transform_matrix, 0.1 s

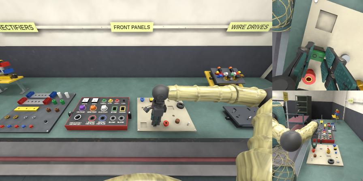R 510 -226 864, 0 0 -100, 98 -21 0, 27. Base. Head -12 38. Camera 123 -19 1437, 77 -16 -61, -21 -98 0
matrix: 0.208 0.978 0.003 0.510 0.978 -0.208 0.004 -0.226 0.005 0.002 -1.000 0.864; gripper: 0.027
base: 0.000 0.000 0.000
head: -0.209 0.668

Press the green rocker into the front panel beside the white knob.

matrix: 0.208 0.978 0.001 0.521 0.978 -0.208 0.004 -0.208 0.004 0.000 -1.000 0.893; gripper: 0.001
head: -0.208 0.668
